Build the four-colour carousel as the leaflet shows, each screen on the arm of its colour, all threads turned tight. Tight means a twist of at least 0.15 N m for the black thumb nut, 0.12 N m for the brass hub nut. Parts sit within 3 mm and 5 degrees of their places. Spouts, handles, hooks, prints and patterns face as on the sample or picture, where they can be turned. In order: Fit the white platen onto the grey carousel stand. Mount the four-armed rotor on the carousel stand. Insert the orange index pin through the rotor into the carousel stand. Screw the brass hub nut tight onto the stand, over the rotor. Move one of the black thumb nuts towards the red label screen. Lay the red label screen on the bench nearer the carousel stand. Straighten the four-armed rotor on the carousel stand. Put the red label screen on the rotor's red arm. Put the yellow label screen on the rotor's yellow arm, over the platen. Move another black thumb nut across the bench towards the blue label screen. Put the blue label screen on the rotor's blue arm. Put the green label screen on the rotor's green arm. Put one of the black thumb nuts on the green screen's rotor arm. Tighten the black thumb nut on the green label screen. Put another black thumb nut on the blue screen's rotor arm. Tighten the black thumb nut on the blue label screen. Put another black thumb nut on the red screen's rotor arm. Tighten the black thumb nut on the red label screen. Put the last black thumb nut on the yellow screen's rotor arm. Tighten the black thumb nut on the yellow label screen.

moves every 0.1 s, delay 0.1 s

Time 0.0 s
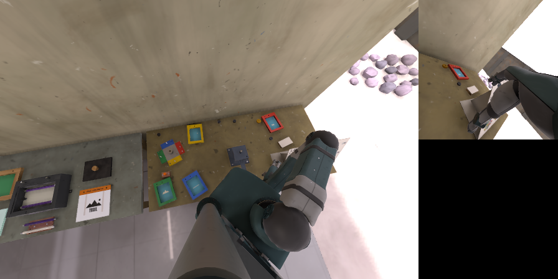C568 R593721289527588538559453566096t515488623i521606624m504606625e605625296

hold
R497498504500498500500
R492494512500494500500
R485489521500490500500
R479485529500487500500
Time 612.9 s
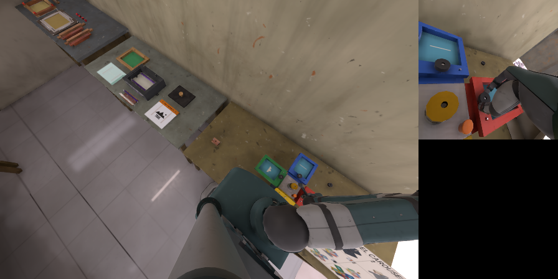C568 R646728249500600506600499505012t513526624i517562625m507545563e633589242

R499500498506509501500
R499500498505508500500
R499500498504506500500
hold
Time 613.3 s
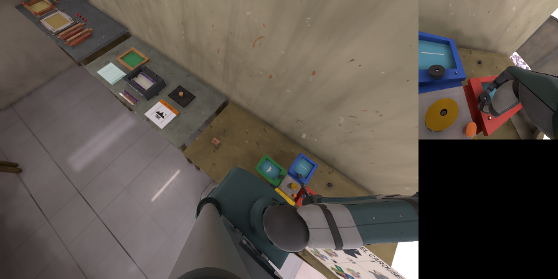C568 R646728249501599514600500494012t514526624i515562625m507545563e633590241

R500500499
hold
hold
R500500499502503500500
R500500499504505499500
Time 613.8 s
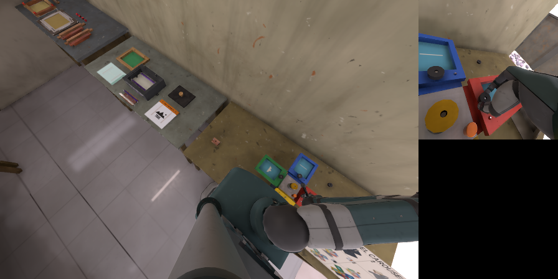C568 R646728249501599515600500492012t514526624i515562626m507545563e634590241

R499500498505507499500
R499501498506509499500
R499501498507510499500
R499500497506509499500
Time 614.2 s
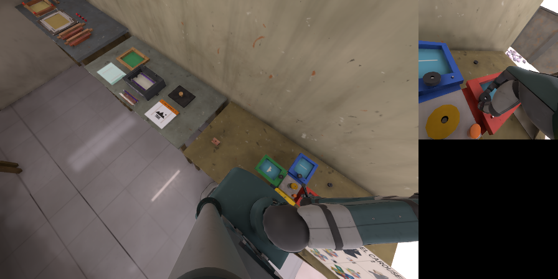C568 R646728249505597523598500481012t514527624i515563626m507545563e634591241

R499500498505507499500
hold
R500500498501502500500
hold
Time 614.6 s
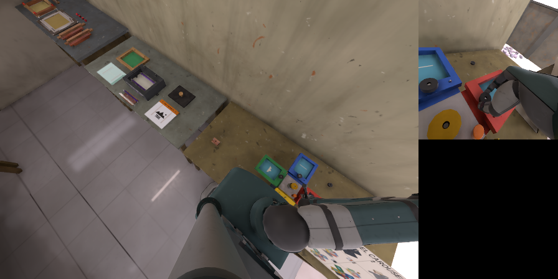C568 R646728249508596528597500474012t514527624i515563626m507545563e634593240

hold
Rt511523492i504478491
Rt511529489i506472487
Rt511530489i506471487
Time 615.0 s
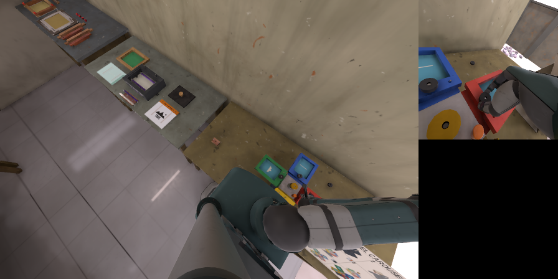C568 R646728248508596528597500474012t514527624i515562626m507545563e634593240

R500500499501502500500
R499500499503504500500t511530488
R499501498505506499500
R499501498507509498500
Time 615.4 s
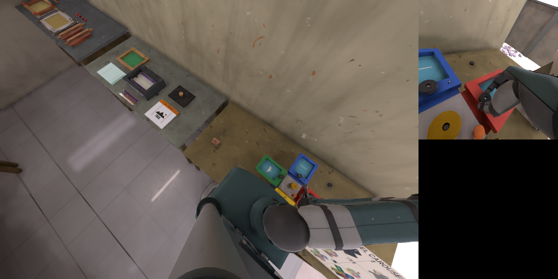C568 R646728249509595530596500471012t514527624i515562625m507545563e634593240

R499501498508510497500
R499501498507508498500
R499500498505506499500
hold
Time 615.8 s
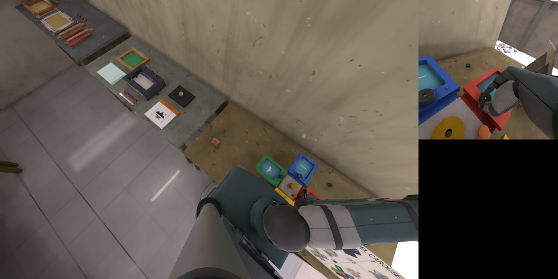C568 R646728248516591538592500460012t514527624i515562625m507545563e635597239

hold
R500500500500500500500
hold
hold
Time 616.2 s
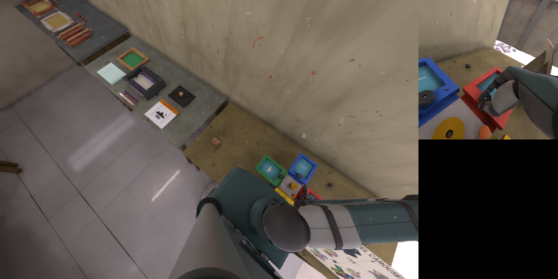C568 R646728249517591539591500460012t514527624i515562625m507545563e635597239

hold
Rt510526491i504476490
Rt505511498i502489497
Rt500499500i500501500
Rt500497500i500502500
Rt501496500i500504500
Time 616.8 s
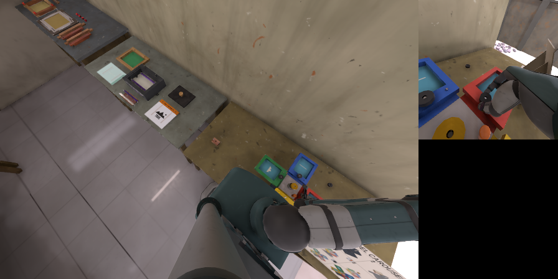C568 R646728249517591539591500459014t513526624i515564626m507545563e635597239

Rt502493500i500509500m500498503
Ri500509499m500499504
Rt501498500i500505499m500500506
Ri500501500m499500506
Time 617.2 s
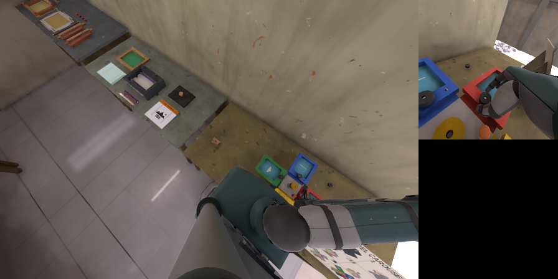C568 R646728248517591539591500459024t515519624i515573625m507544566e635597239

R500500500498498500500t500502500m499500506
R500500500496496501500m500499505
R500499500494493502500i500499500
R501499501492490503500m500500502
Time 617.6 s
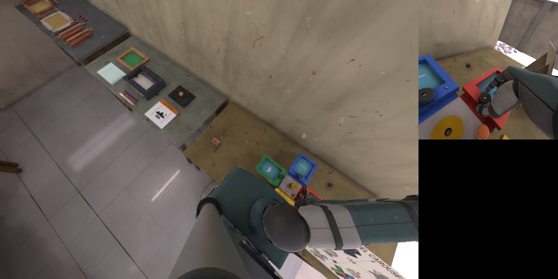C568 R646728248515592536593500463022t515521624i515573626m506543573e635597239

R501499502490488503500
R501500502489486503500
R501499502489486502500
R501499502489486502500
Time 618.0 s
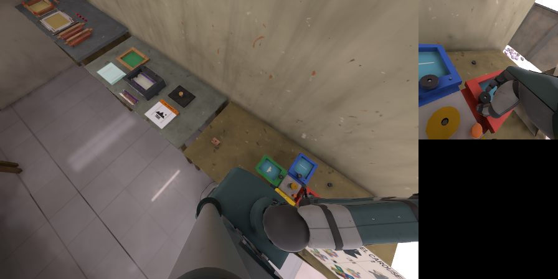C568 R646728248505597523598499481022t515521624i515573625m506543574e634593240

R501500502489485502500
R501500503489485501500
R500499503490485500500
R500499503490485499500
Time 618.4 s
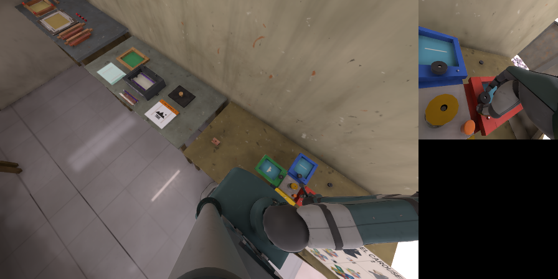C568 R646728249500600508600500503022t515521624i515573625m506543574e633589242

R500500502490485498500
R500500502490485498500
R499500502490485498500
R499500502490486497500
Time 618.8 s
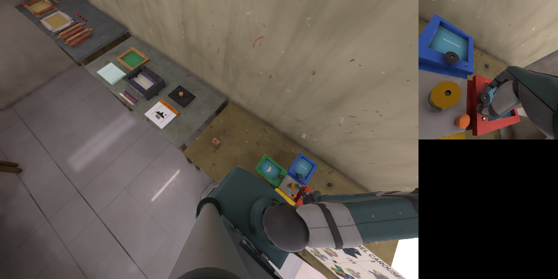C568 R646728249503600493597499525022t515521624i515573625m506543574e633589244

R499500502491486496500
R499501502490486496500
R498501502490485496500
R498501502491486495500
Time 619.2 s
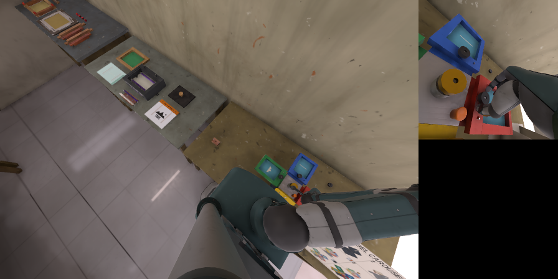C568 R646728249511597480589499546022t515521624i515573625m506543574e633589246

R498500502492487494500
R498500501493489495500
R499500501494492496500
R499501501496495497500
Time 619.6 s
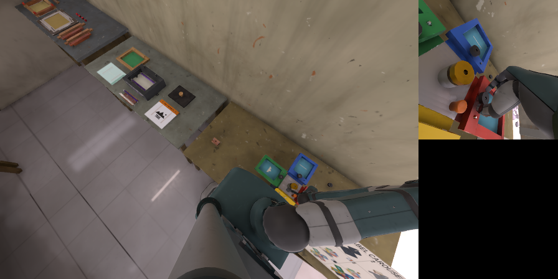C568 R645728249523593471579499561022t515521624i515573625m506543574e633592248

R499501500498497499500
hold
hold
Rt500502501i500496500
Rt500504501i500495500
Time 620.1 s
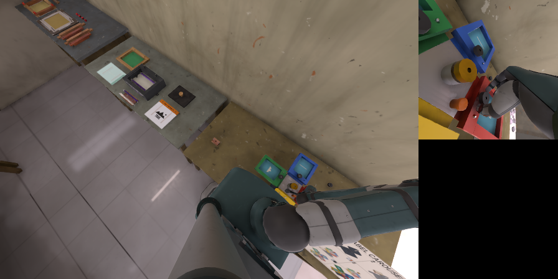C568 R645728249526592469577500564022t515521624i515573625m506543574e633593248

Rt500504500i500495500
Rt500506500i500495500
Rt500506500i500495500
Rt500500499i500494500
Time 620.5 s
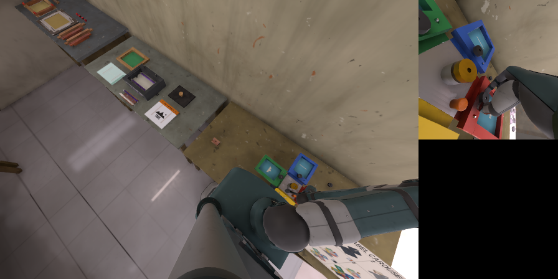C568 R645728249526592469577500564016t515525625i515567626m506543574e633593248

Rt500499500i500494500
Rt501508498i501493498
Rt501518496i502486495m500500497
Rt502526492i503480492
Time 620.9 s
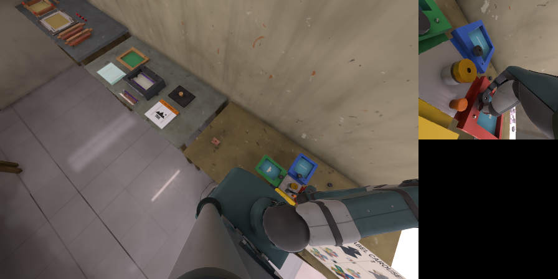C568 R645728249526592469577500564014t515525625i515564626m506543574e633593248

Rm500500497
Rt502524492i504479492m500500497
Rm500500497
Rm500500497
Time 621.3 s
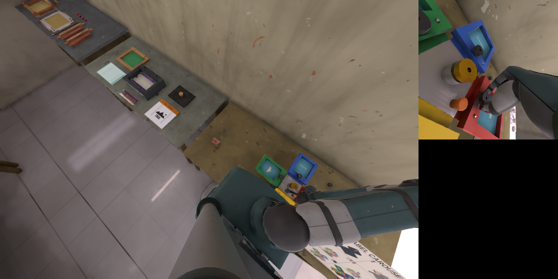C568 R645728249526592469577500564011t515528624i516563625m506544570e633593248

hold
Rm500500497
R501499501502502501500
R501499500504505503500
R501499500506509505500m500500497
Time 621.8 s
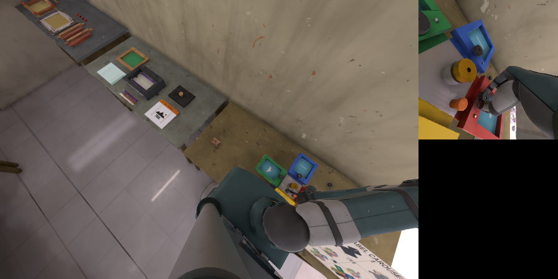C568 R645728249524593471579499562011t516528624i516563625m506544566e633592248

R501499499508511506500
R502499499509513505500
R502499498509513505500m500501499
R502499498509514505500
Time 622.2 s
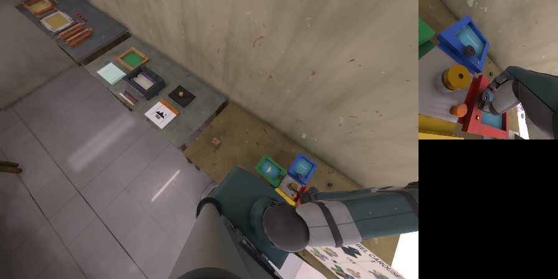C568 R645728249514596478587499550011t513528624i517563625m506544563e633590247

R502499498509514504500t507524492
R501499497509514503500
R501499497509515503500
R501499497509514503500t511524493
